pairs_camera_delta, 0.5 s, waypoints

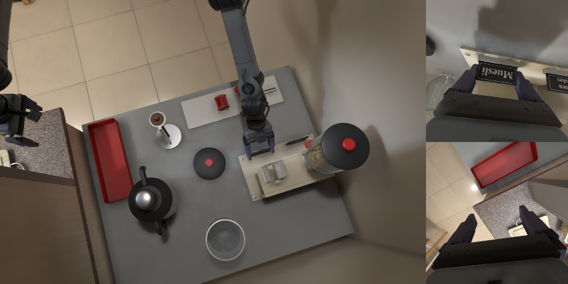R -503 -45 810, 1 22 97, 4 97 -22, 94. L 177 38 1082, 20 78 59, 95 -30 7, 79. Base. Camera 1111, 0 -21 -98

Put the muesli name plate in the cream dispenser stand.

R: position x=+0 y=+0 z=+0 | L: position x=+0 y=-1 z=+0 grip=+15 | base forward=+0 left=+0 turn_left=+0.0
